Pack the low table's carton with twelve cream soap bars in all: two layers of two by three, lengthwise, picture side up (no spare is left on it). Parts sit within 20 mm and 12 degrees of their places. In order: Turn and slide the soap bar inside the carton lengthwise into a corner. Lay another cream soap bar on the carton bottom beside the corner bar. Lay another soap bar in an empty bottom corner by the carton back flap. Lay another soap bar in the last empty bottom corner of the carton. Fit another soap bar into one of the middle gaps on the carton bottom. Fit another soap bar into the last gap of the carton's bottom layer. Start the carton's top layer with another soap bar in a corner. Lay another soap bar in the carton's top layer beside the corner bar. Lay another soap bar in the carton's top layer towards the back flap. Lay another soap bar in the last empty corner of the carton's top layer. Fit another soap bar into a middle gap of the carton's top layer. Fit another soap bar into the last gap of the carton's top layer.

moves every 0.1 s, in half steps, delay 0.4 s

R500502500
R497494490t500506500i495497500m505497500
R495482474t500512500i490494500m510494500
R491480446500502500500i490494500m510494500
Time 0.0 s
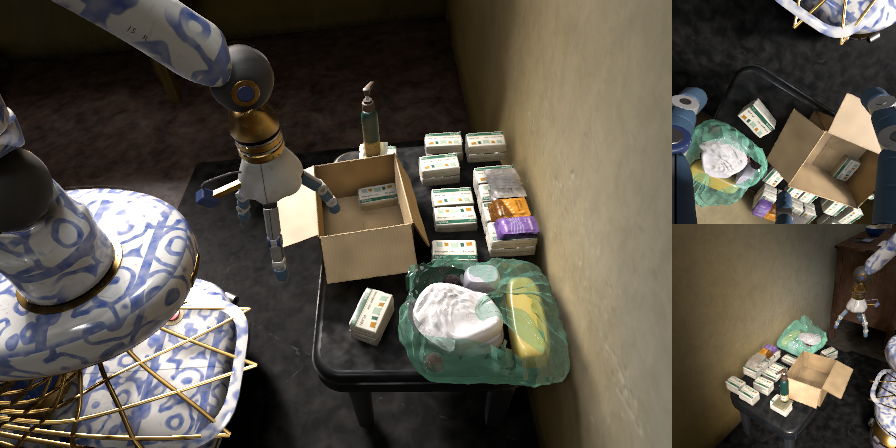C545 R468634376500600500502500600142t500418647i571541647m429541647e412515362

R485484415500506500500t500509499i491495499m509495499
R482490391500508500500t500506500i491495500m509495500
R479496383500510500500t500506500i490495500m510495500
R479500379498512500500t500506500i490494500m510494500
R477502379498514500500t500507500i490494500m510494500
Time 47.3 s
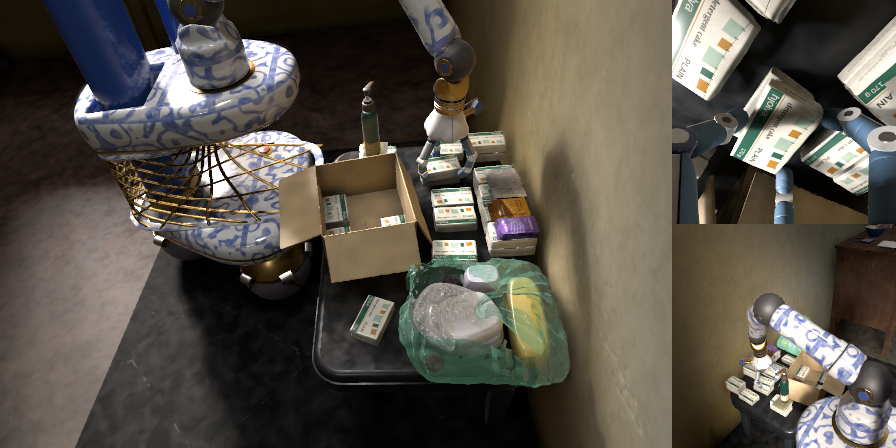C545 R539685462491600498510499400071t500456647i537522647m463522647e501565499

Rt500516497i493492498m508489497
Rt500514497i493491498
hold
Rt500514497i494490498m506488497
hold
R500498500
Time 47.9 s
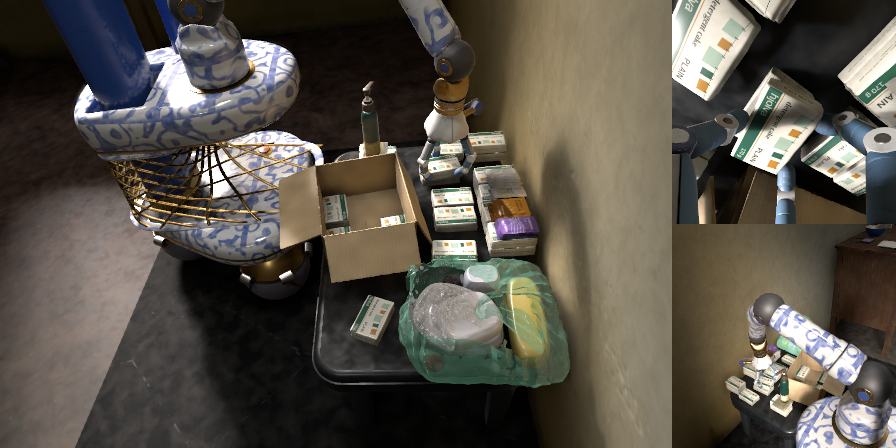C545 R539685462491600498510499401064t500456646i532520646m468521646e501565499

R500480500
R500456500502504498500i496490498m506488498
R500426500502524496500
R496406496502548496500
R477410489504562496500
R455426479504570496500i497490498m505488497
R434452468504574498500e470454500
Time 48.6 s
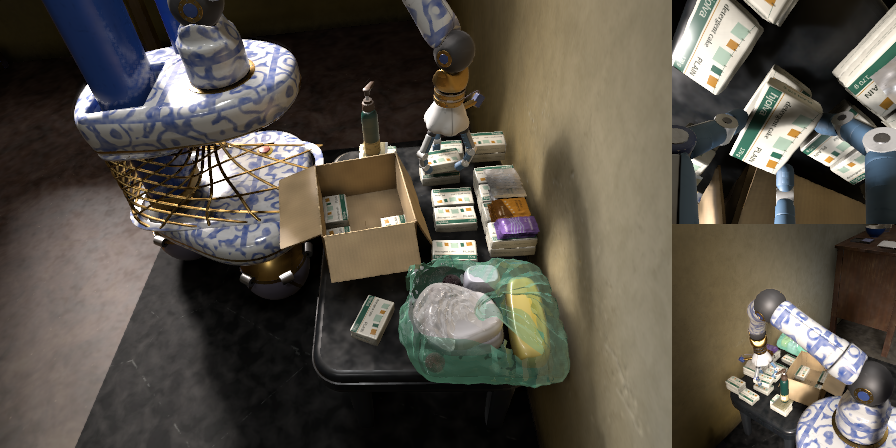C545 R539676462493600500503500400064t500456646i532520646m468520646e498558500

R424474464504574500500
R420490463504574502500
R418496461502572504500
R415500459502572506500
R413500459500572506500
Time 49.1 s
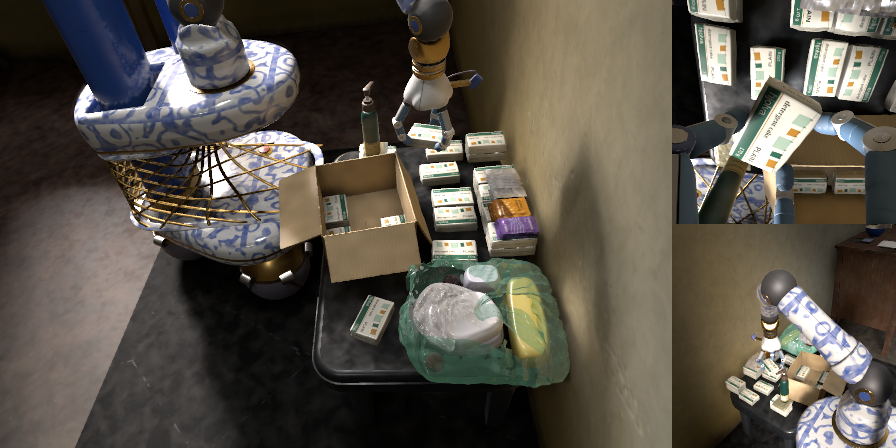C545 R526659456498600506443504418064t500455647i532519646m468520646e489544501

R416500461500566506500
R422500464500556506500m504489498
R440502471498538504500
R461502482498524504500
R481500491
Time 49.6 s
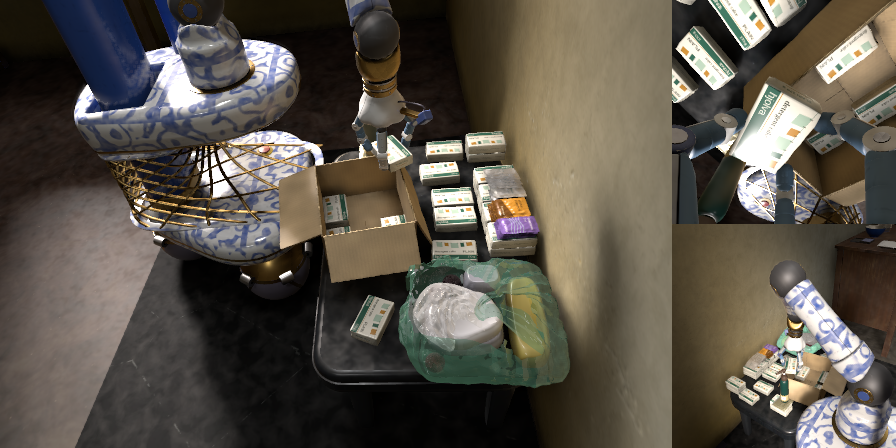C545 R504658445500600508404502471064t500455647i532519646m468520646e485540496

hold
R500502500500500500500
R500502500
R500504500
R500520502
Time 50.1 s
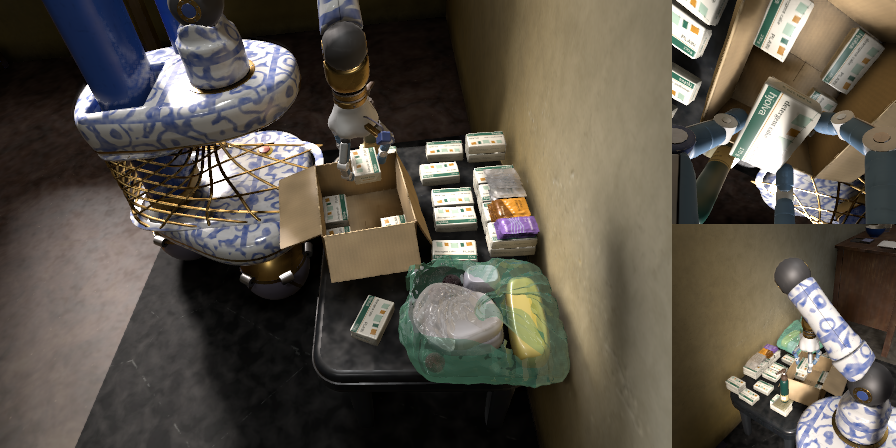C545 R495658441499600508400499491064t500455647i532519646m468520646e485539494

R502542506502500500500
R502568508504500500500
R503584512504500500500
R501584510e531554474
R502576508502502500500
R502564506
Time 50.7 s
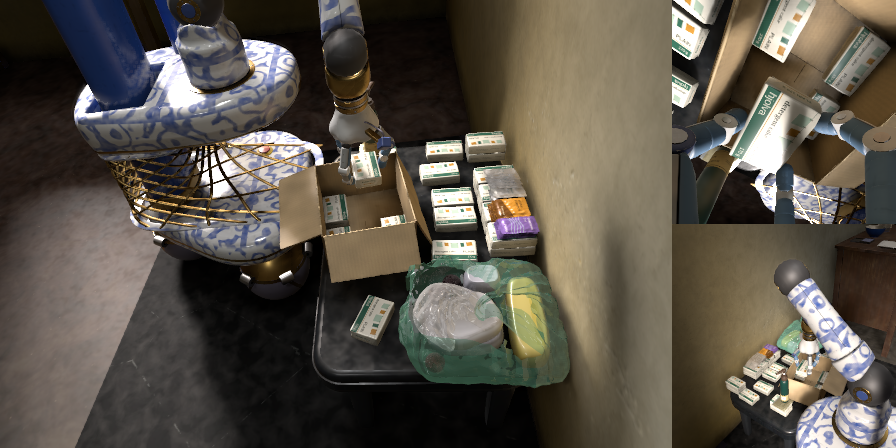C545 R495664442499600509400499492064t500455647i532519646m468520646e488544490

R502552504
R502536502
R500526500t500512498i497495499m503491498
R500514500502500500500t500504500i499497500m501497500
R500504500504500500500t500499500i501500500m499500500
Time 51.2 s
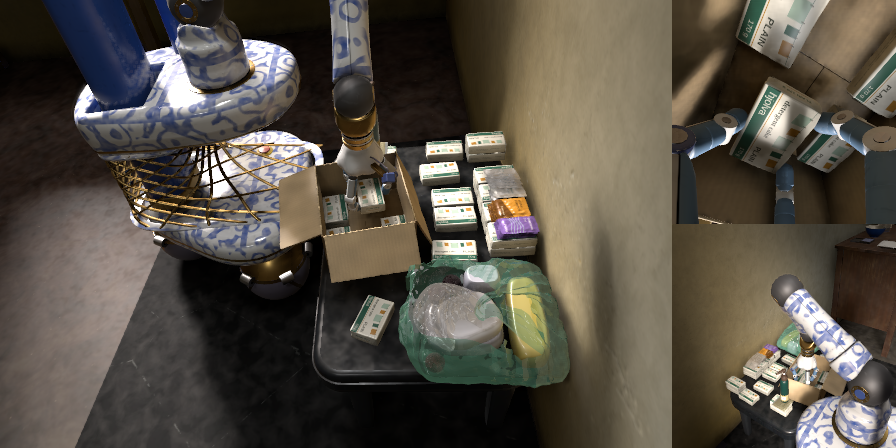C545 R496684444498599511400499492064t500455647i532519646m468520646e495557484

R500500500506498500500t500499500i502500500m499501500
R500500498506498500500t500499500i502501500m498501500
R500502498504500500500t500499500i503501500m497501500
R500502498504500498500t500496500i506503500m494503500
R498500498505502486500t500495499i507503500m493503500
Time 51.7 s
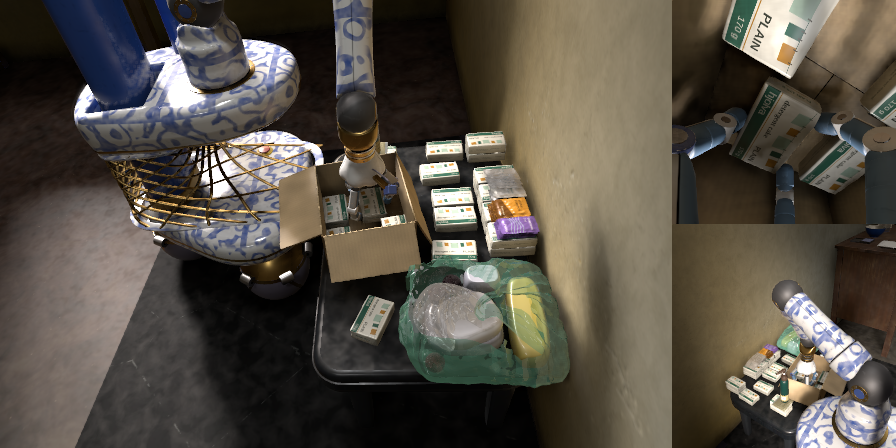C545 R496689444498599513400499492066t500453647i533520646m467520646e495560482

R496500498504504474500t500503500i498498501m502498501
R492498498504506466500t500511500i496497501
R494498498506508462500t500512500i496498500m504497500
R500498498506508462500t500501500i498499500
R508498500502506466500t500503499i492496498m508495498
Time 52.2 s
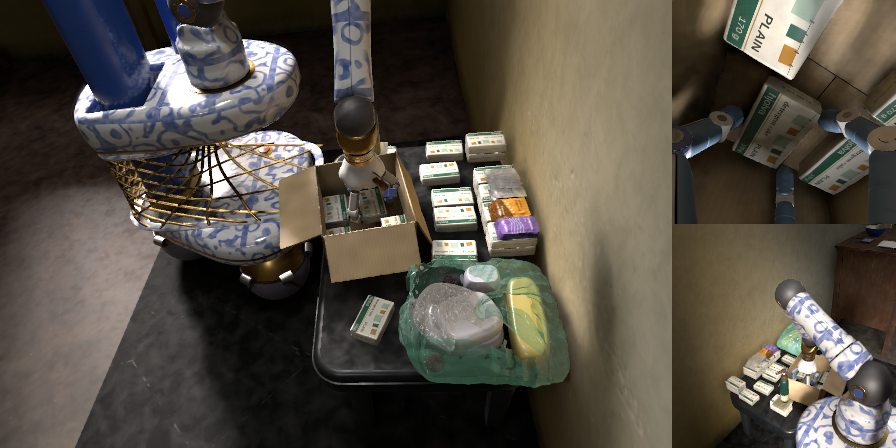C545 R496688444505598518400506492078t500449646i539523646m461523646e491558475

R516498501501504474500t500507498i487493497m513492497
R522500503499502482500t500512498i484491496m516490496
R524504503497502488500t500511498
R522504503496502492500t500497501i509504502m491505502
R518502503t500494502
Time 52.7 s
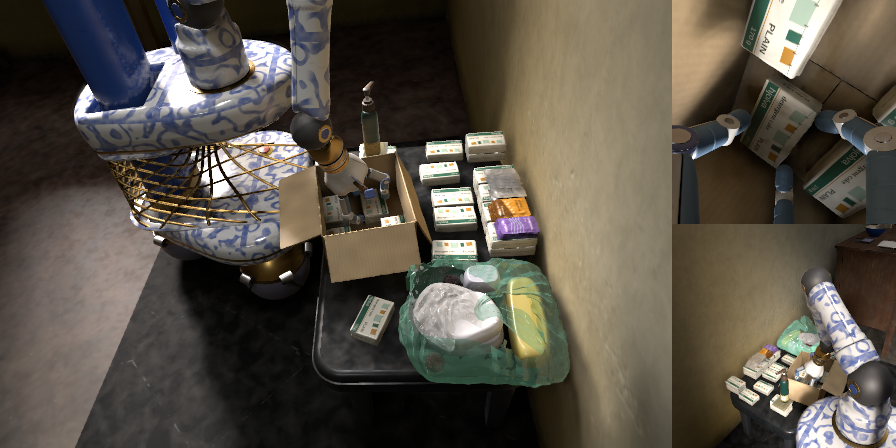C545 R497687444536591519407537499061t500458646i532519646m468519646e480554459

R514502503498500498500t500493502i513507503m487507503
Ri508504502
Ri505502501
Ri502500500
R500502500i499499500
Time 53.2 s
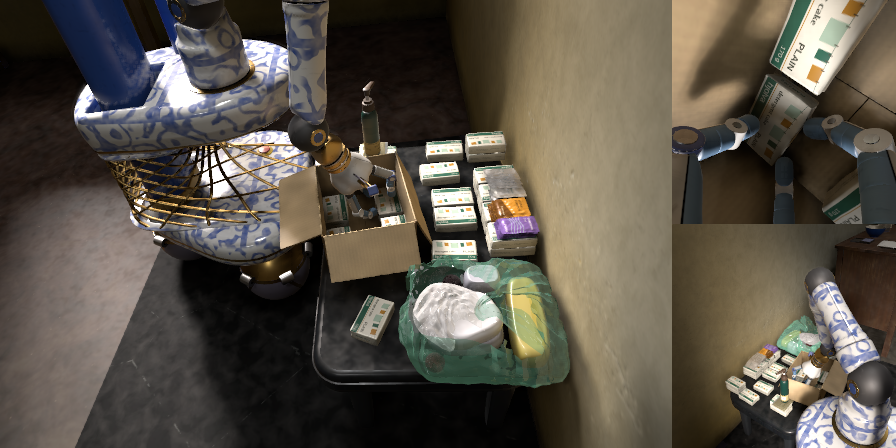C545 R503687445543589517410544499055t500463646i530518646m470518646e481555459

R500498498
R490482495498500504500i498499500m500499500
R479458489494496508500
R475424485485480519500e483426561
R479402489474460532500t500497500i502501500m498502500e488410603
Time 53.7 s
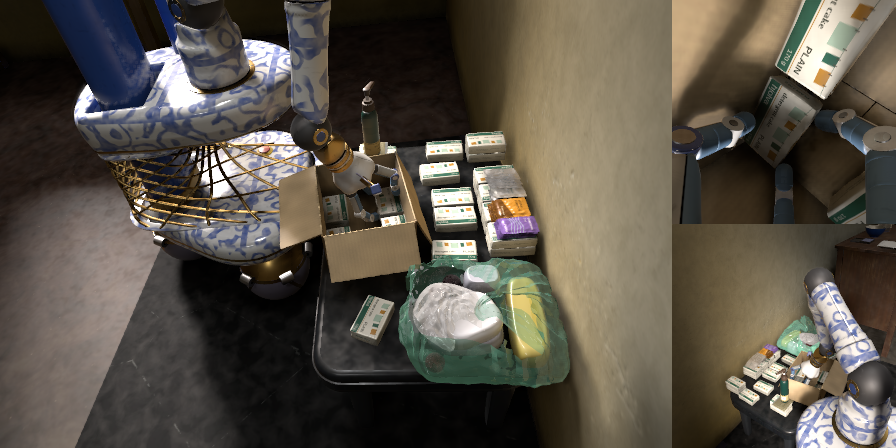C545 R503687444544588516410544499061t500462647i534520647m467519646e481555459

R510396505468446538500t500491500i507504500m493505500e502424634
R545408521470438538500t500486500i512507500m488507500e518456645
R576440540476432535500m490506500e538496634
R597470552482430529500e546526610
R610494560487426519500
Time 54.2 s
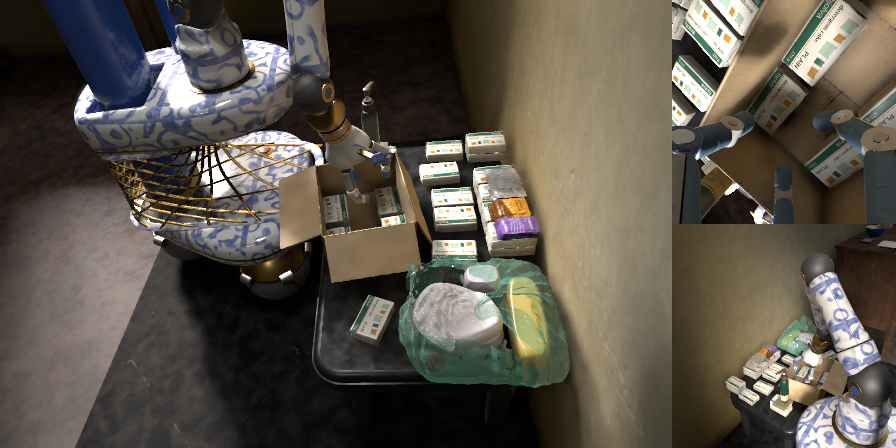C545 R499667443522597509408524470065t500459647i535520647m465520646e478537478

R612512562494422506500
R606538558500424500500
R591564551500428500500
R564586536500436498500
R537594520502448498500
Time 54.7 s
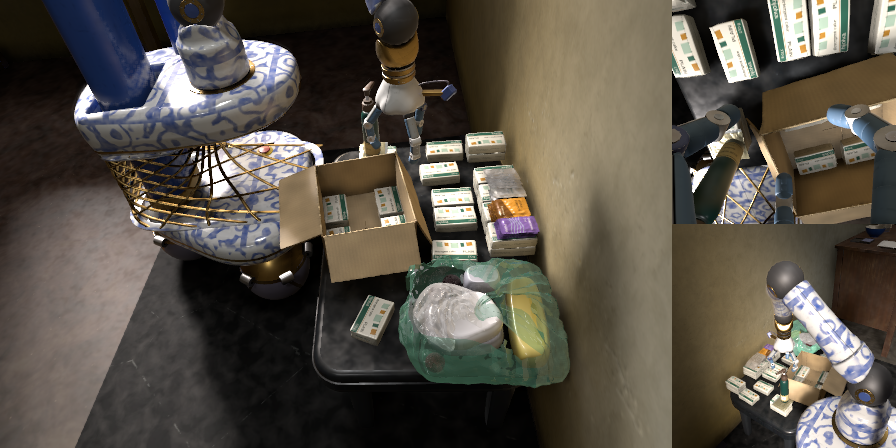C545 R524659455499600499445499417088t500448647i545526647m455526646e487542503

R516578507502464498500
R504554504502478498500
R500528500
R500512498500498498500
R500502500
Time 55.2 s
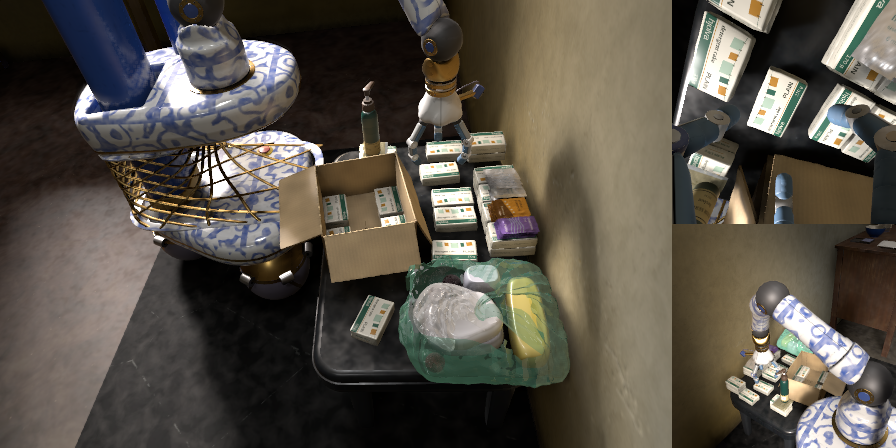C545 R539679464499600499494499400088t500448647i545526647m455526646e497557500

hold
hold
hold
R500522498t500497500i502501500m497501500
R502540496500498500500
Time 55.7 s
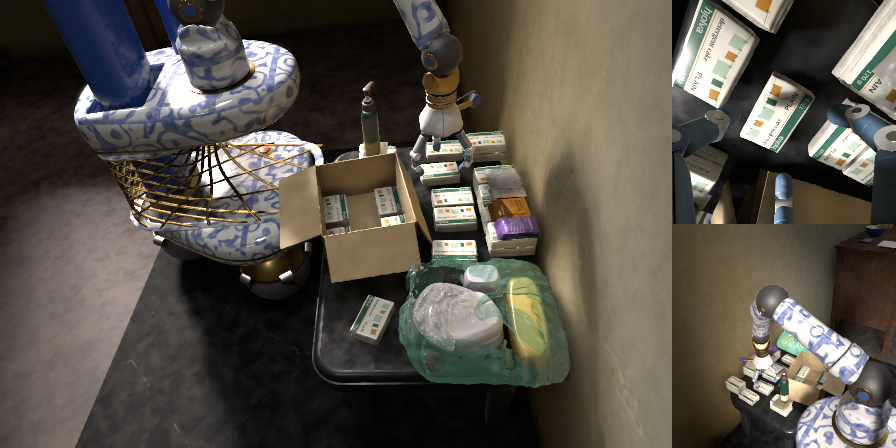C545 R539682464500600499498499400088t500448647i545526647m455526646e498558499

R502542496
R500532498t500503500i498499500m503499500
R500520500t500510500i492496500m509495500
R500510500t500512500i490494500m511494500
Rt500512500i490494500m510494500
Rt500500499i499499500m501500500
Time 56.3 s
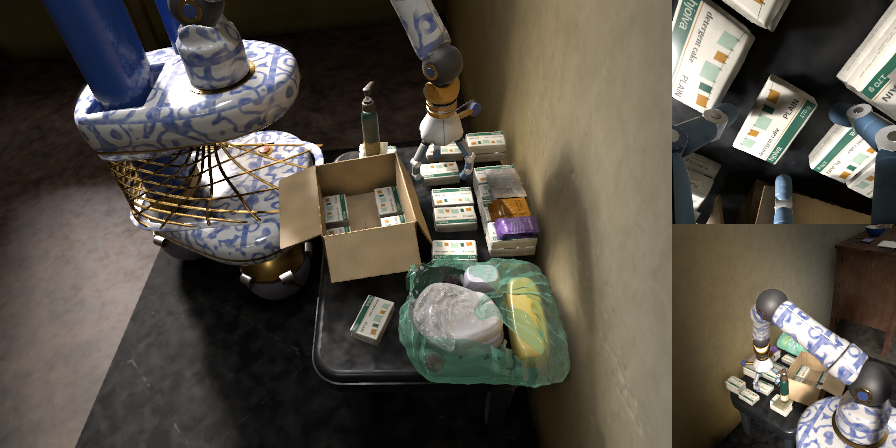C545 R539688463500600499499499400093t500445647i547527647m453527646e500564497

Rt500502499i497498499m503498499
Rt500507499i492495498m508494498
Rt500510499i488493497m512492497
hold
Rt500515497i489491497m512491497
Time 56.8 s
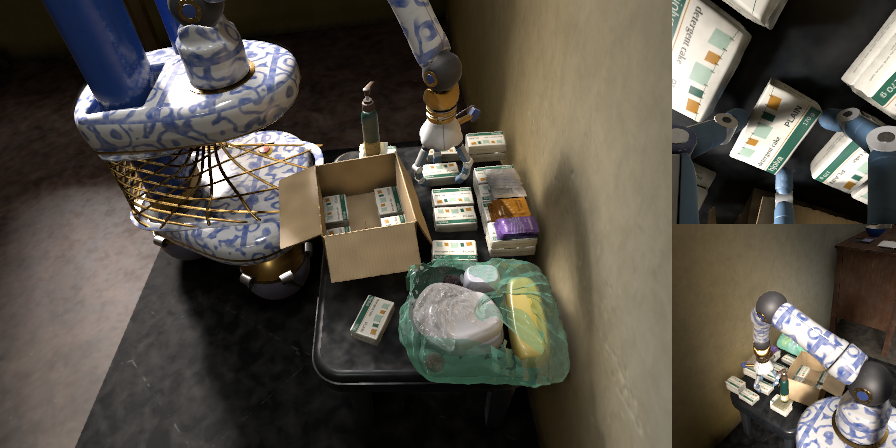C545 R539690463500600499499499400073t500454646i538522647m462523647e500565497

Rt500516497i492491498
Rm509491498
Rt500514497m507490498
hold
Ri493490498m507489498
R500498500
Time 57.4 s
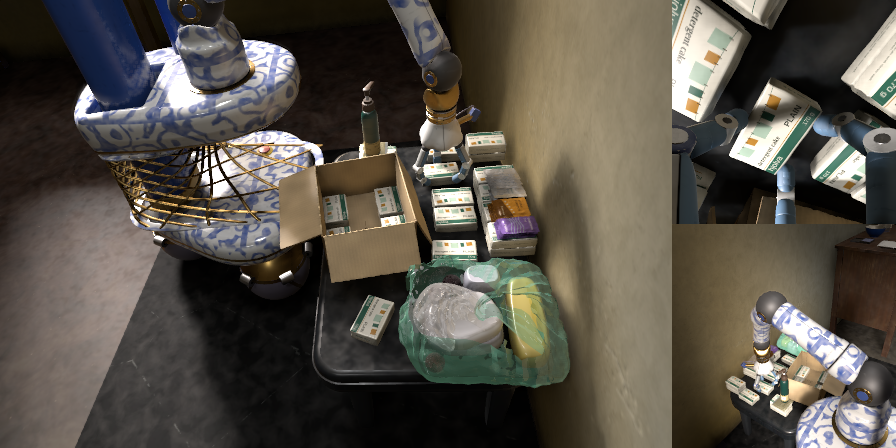C545 R539690463500600499499499400063t500457646i531521646m469521645e500565497

R500478500i494489498m506488498
R500452500502496500500
R500418500504476500500
R498394498506452500500
R494382492508434500500i496489498
R483388481508426500500
R459414456506422498500i490493497m511493497
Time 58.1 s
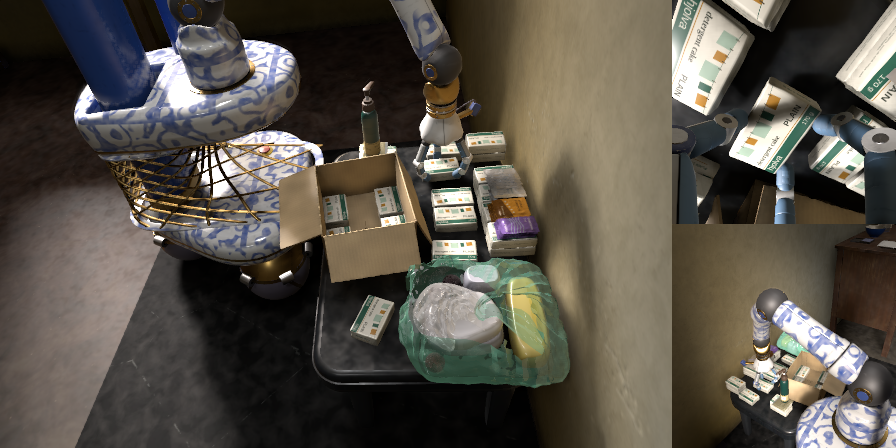C545 R539683463500600500503500400063t500456646i531520646m469520646e497557497

R436446438506420496500
R420476428506420496500
R412494433502422496500t500515498i491491497m507491497
R399500446500422496500
R389502458500422496500
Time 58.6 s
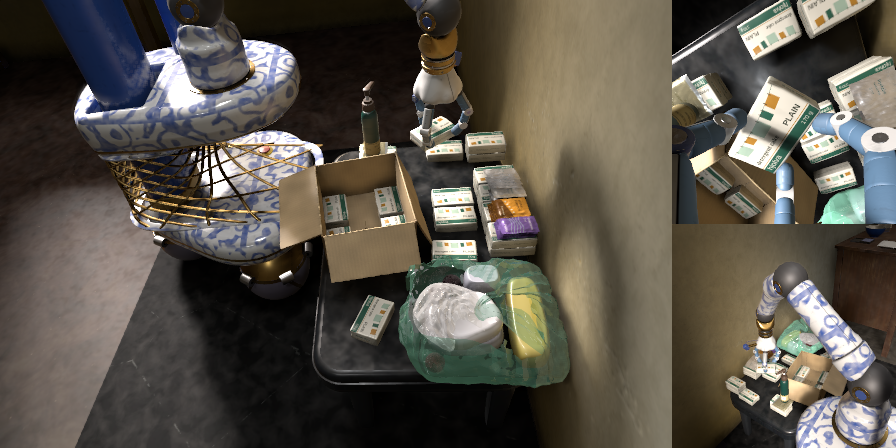C545 R533656457500600506561504421062t500455646i531520646m470520646e482539487

R390506472502430496500i493490497m505490497
R401510484502442496500
R429516492500460498500
R460520494500474500500i494490498m505490498
R484516497
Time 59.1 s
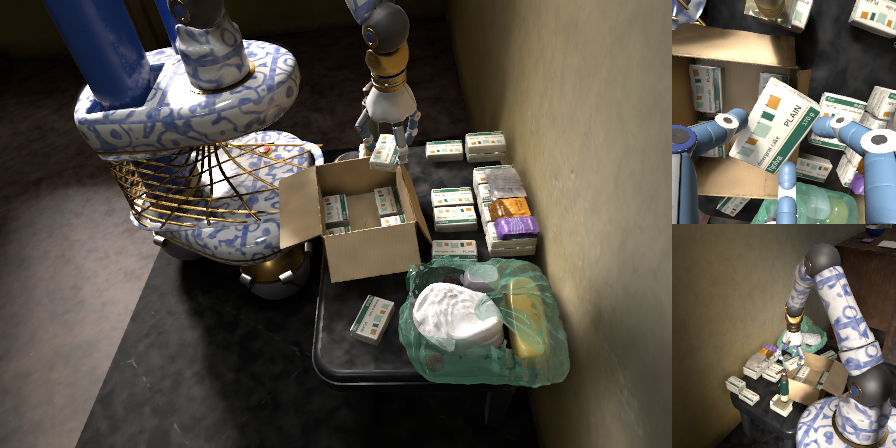C545 R507655443500600507598501481060t500456647i529521646m472520646e467530473

Rt500515497i495489498
hold
hold
R504526504502498500500
R511552509
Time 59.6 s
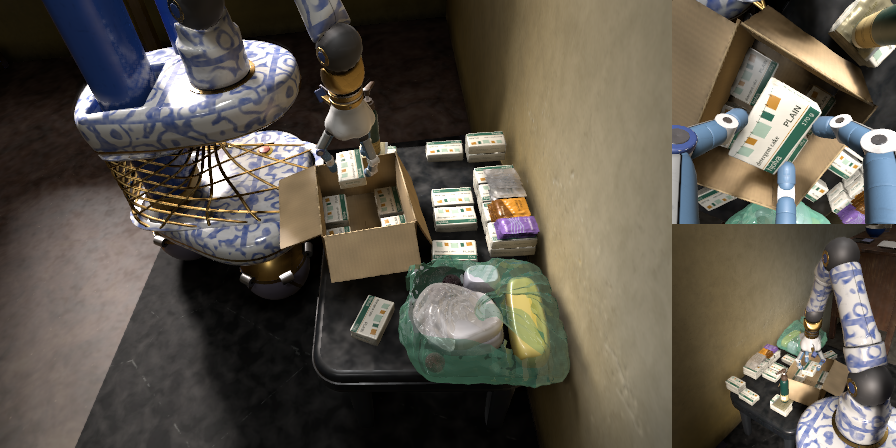C545 R494658441500600508600499508060t500456647i529520646m471520646e462529469

R515576513504498502500
R515586513504498502500
R509582510504498500500
R504568506i496489497m504490498
R502548502
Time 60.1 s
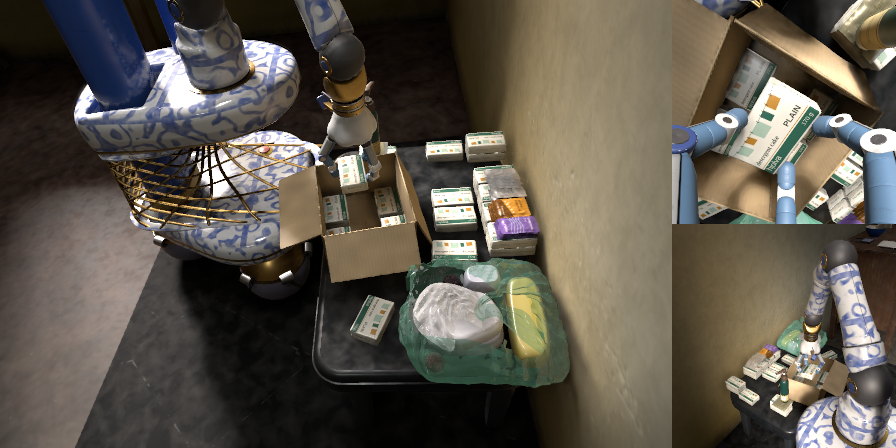C545 R495665442500600509600499509060t500456647i529520646m471520646e467536465

R502532500t500512498i496494498m504494499
R500516500502500500500t500504500i499497500m501498500
Rt500499500i500500501m499500500
R500498498502500500500t500499500i501500500m499500500
R500498498502500500500t500498500i502501500m498501500
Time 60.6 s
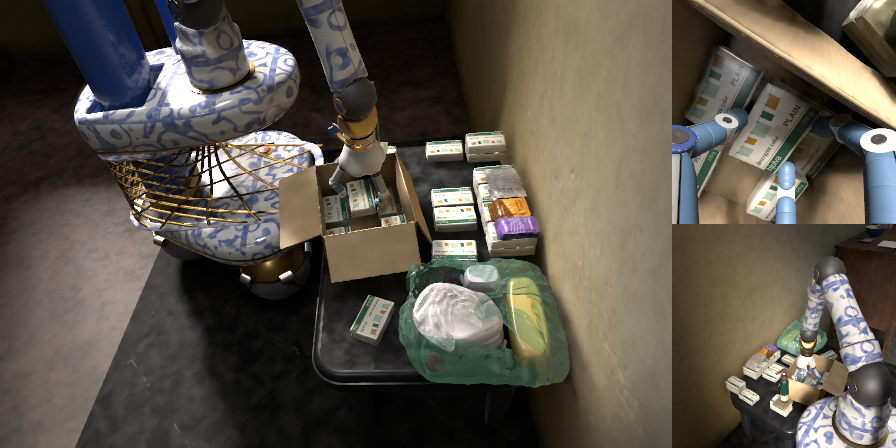C545 R497683444499599512599500511060t500456647i529520645m471519646e474547458

R500500498504500500500t500498500i503501500m497501500
R500500500i505502500m495502500e500500500
Rt500500499i507502500m493502500e502498504
Rt500502499i507501500m493502500
Rt500503500m495501501
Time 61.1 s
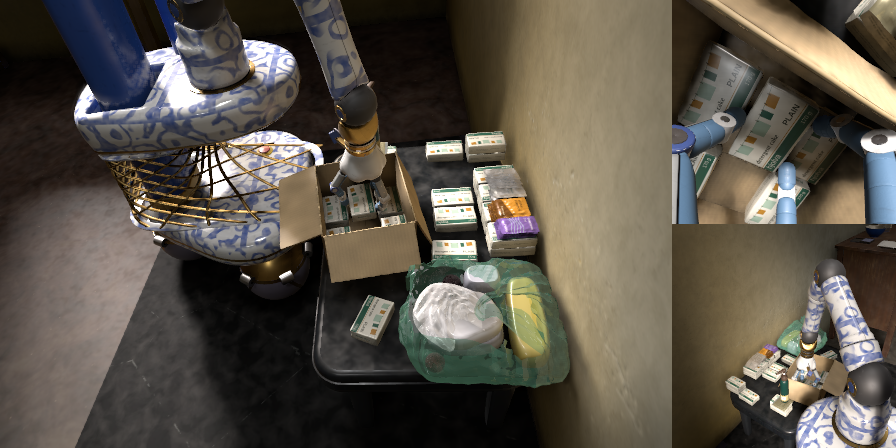C545 R497684444499599514599499511064t500453647i530521646m470521646e473548456

Rt500502500
R500498500
R496482494
R493458488498498498500
R491428486494482492500
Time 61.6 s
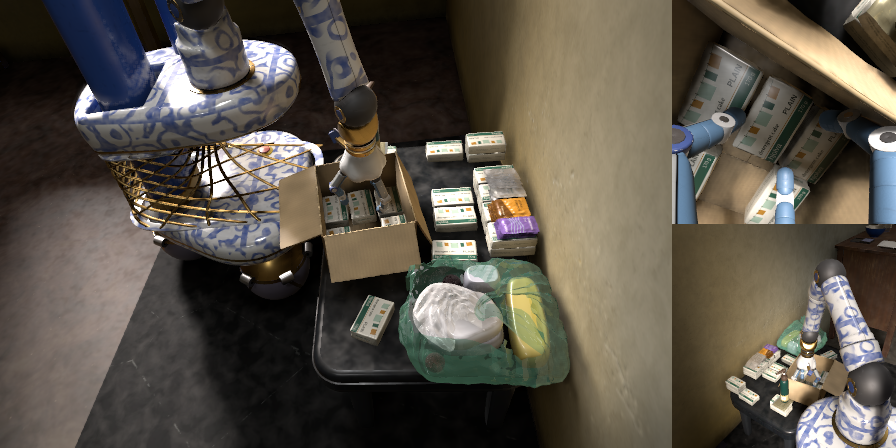C545 R497684444499599515599499511074t500454647i538523646m462523646e473548457

R497406490489464487500t500497500i503501501m497501500
R528408500485448485500t500493500i507503501m494503500
R567426512483438485500m494503500
R597456522483432489500
R614482526483430491500
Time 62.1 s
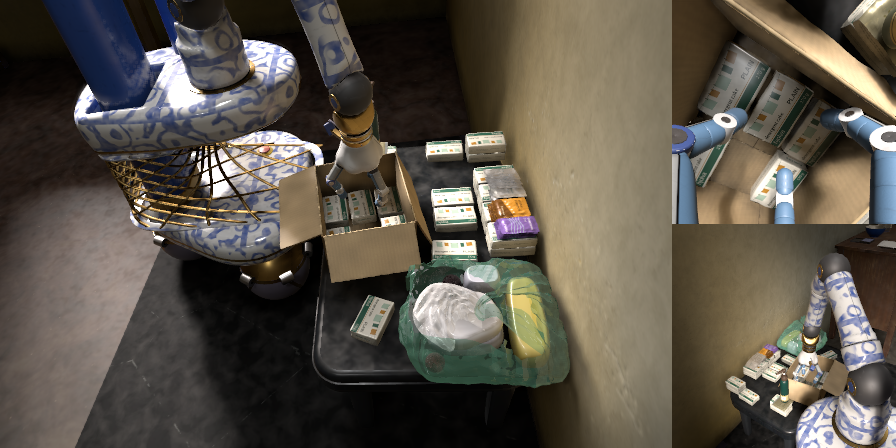C545 R496672441502599511598496519074t500455647i539523646m461523647e465536461

R620502527486428493500
R618516527490428497500
R610542524492430498500
R593566521494436498500
R565584514494444498500
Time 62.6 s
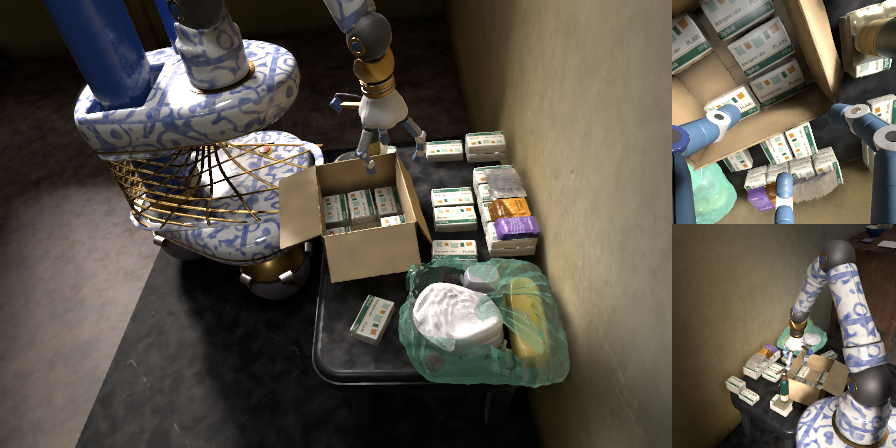C545 R518658446510600501569493572088t500448647i545526647m455526647e468534470

R537588508496454498500
R516572503496468498500
R504550500498482498500
R498526500
R498512500500498500500
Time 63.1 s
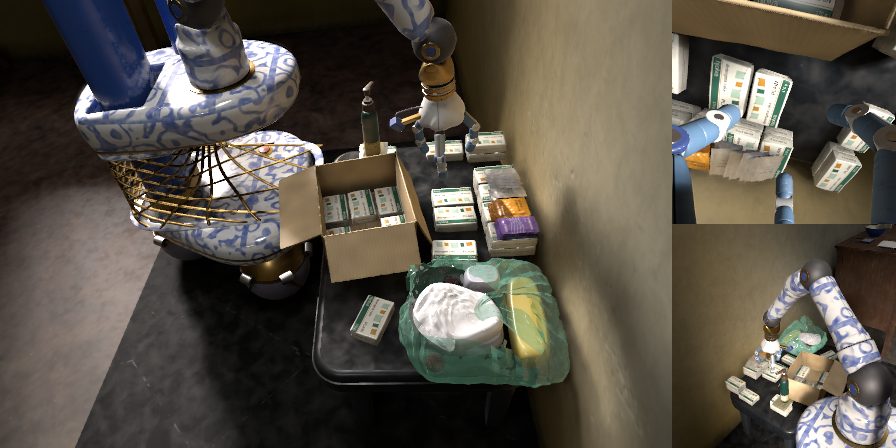C545 R541672451510600500517498599088t500448647i545526647m455526647e483552465

hold
hold
R494504498498486504500
R490508499499472510500
R488516501499466514500e510516501
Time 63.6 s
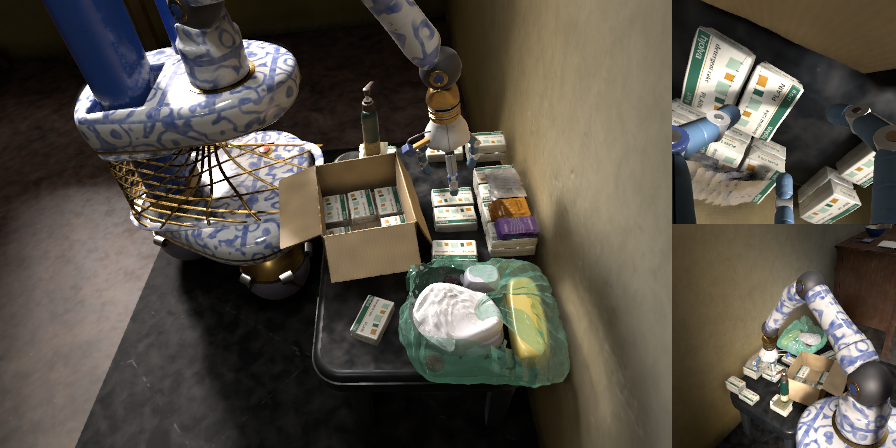C545 R543681451510599500504499600088t500448647i545526647m455526647e485557464

R488524499499466514500
R492528500499478510500
R496528500
R498524500
R498518502
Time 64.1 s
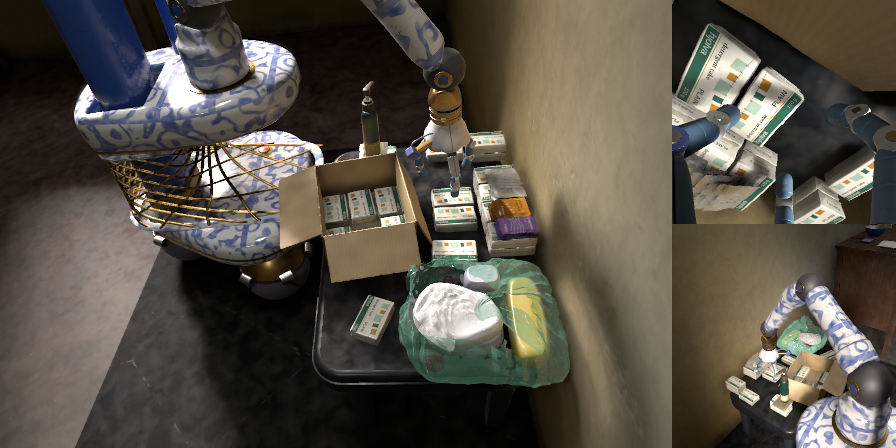C545 R540683451502600501484500599088t500448647i545526647m455526647e487561463

R495510510
R489508521
R486506527502500500500
R488504527
R491498519t500503501
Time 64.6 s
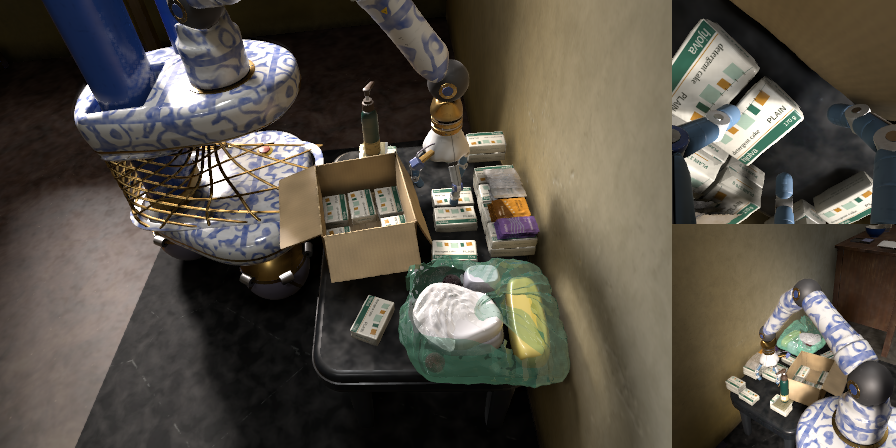C545 R539688451500600500478500598088t500447646i545526647m455526647e489564464

R498490506502506500500
R513488487502530500500
R525492477502550500500
R519498483502538502500t500499500
R508500494500516500500
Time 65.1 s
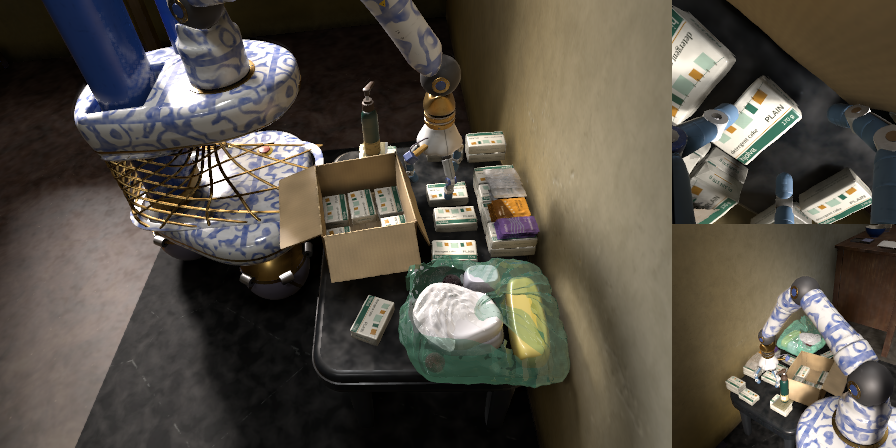C545 R537688456500600500478500598088t500447647i545526647m455526647e489560466

hold
hold
R500498500
hold
R500510500
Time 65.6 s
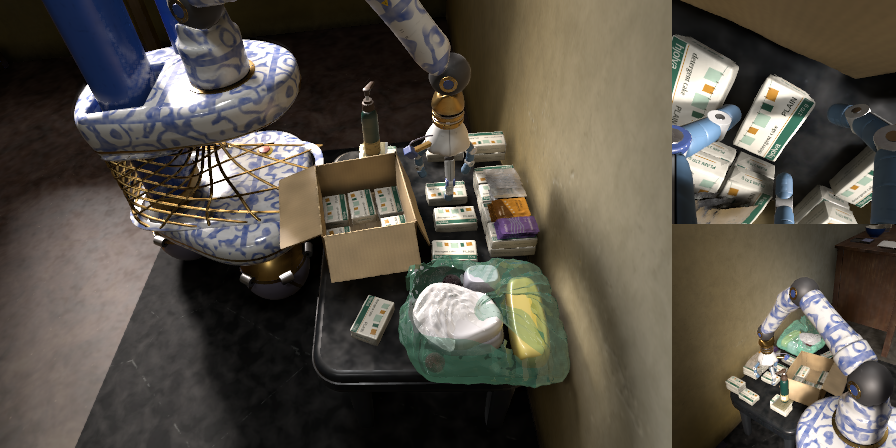C545 R540686453500600501505499600088t500448647i545526647m455526647e490562466

R498524500
R500526500
R500518500t500502500i498499500m502499500
R500512500t500508500i493496500m507496500
R500508500t500511500i490495500m510494500
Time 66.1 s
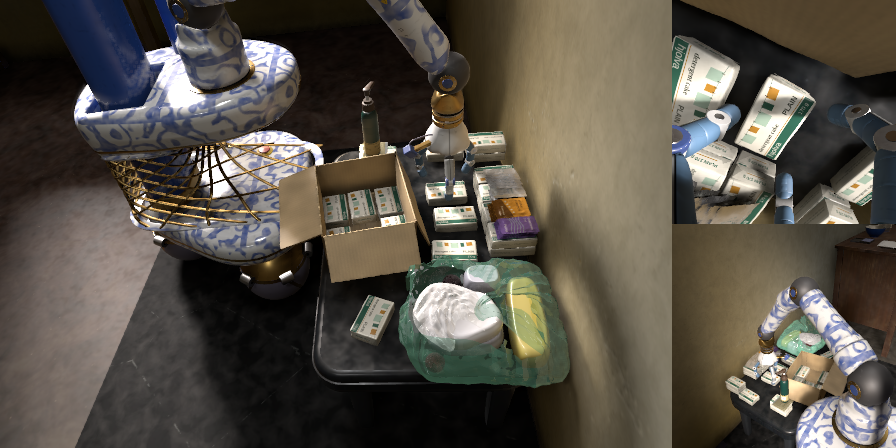C545 R540687453500600501504499600088t500448647i545526647m455526647e490563466

Rt500511500i490495500m510494500
Rt500503499i496498499m503498499
Rt500506498i493495498m507495498
Rt500510497i489492497m511492497
Rt500512497i489491497m512491497
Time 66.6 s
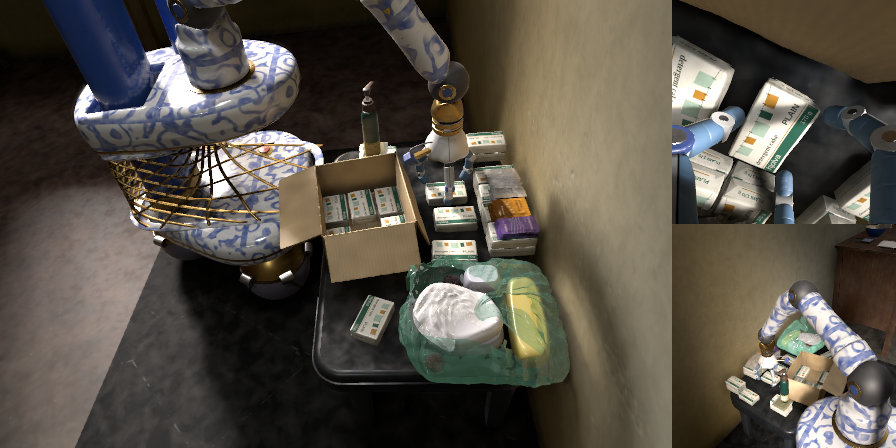C545 R540690453500600501504499600073t500455647i539522647m462523647e491565466

Rt500515497i489491497m512491497
Rm510490497
Ri492491498m508490498
Rt500514498i493490498m507490498
hold
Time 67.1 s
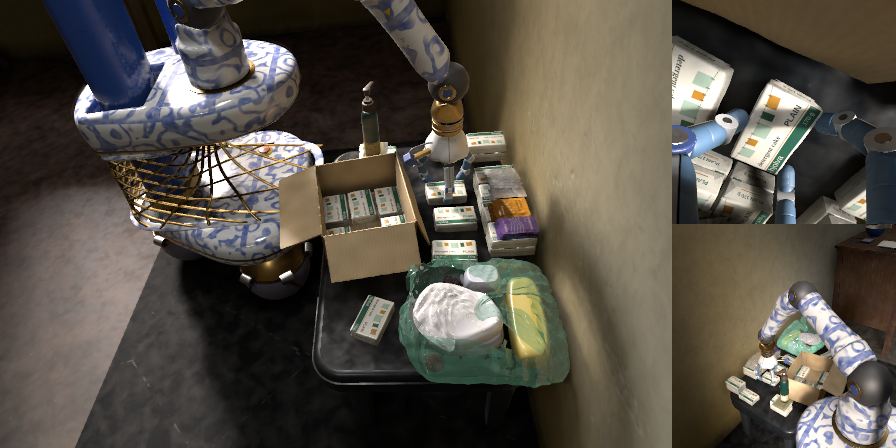C545 R540690453500600501504499600064t500456646i532521646m468521646e491565466

R500498500i494489498m506489498
R500480500
R500456500498502500500
R500424500496518500500
R498400500496538500500t500515497i495490498m505489498
R492388494494554498500
R477392485494562498500
R450414467494568496500
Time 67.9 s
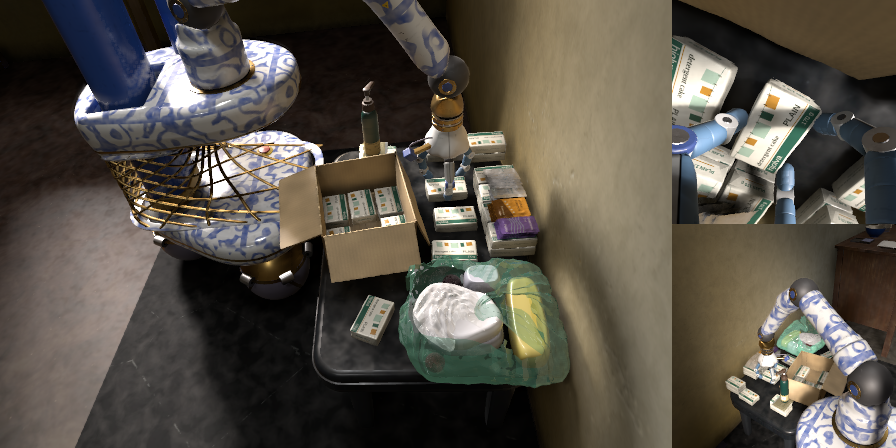C545 R540684453500600500507500600063t500455647i532519646m468520646e488558468

R421442448494572496500i496489498m504489498
R406468437498574496500
R400484434500574496500
R398496432500572496500
R398502434500568496500
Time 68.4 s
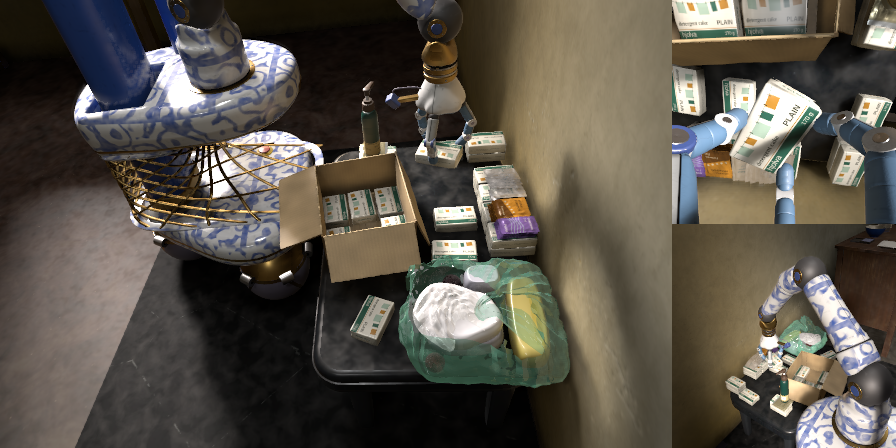C545 R533658448502600494557504582064t500455647i532519646m468520646e477538476

R406508439502558496500
R423512448500546498500
R446518463500532500500
R469520480500520500500
R485512491500510500500
